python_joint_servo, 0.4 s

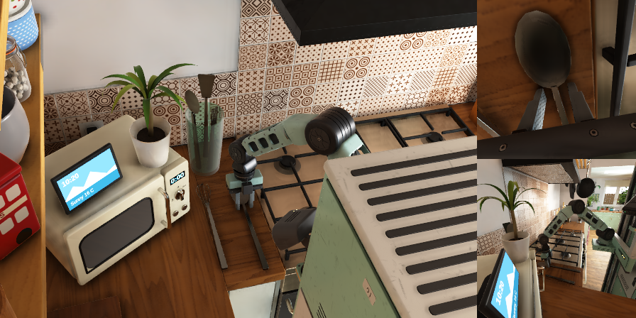R joints -30 48 7 89 1 52 34, 652 200 15, -18 0 -98, 0 -100 0, 34. Torso joints 719. Camera -423 565 1355, 68 -21 -71, -26 -97 4
arm.servo_j([-0.519, 0.843, 0.119, 1.549, 0.014, 0.899, 0.597])
arm.gripper.move(0.034)
torso.move(0.719)

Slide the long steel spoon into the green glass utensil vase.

arm.servo_j([-0.522, 0.844, 0.120, 1.552, 0.015, 0.895, 0.600])
arm.gripper.move(0.000)
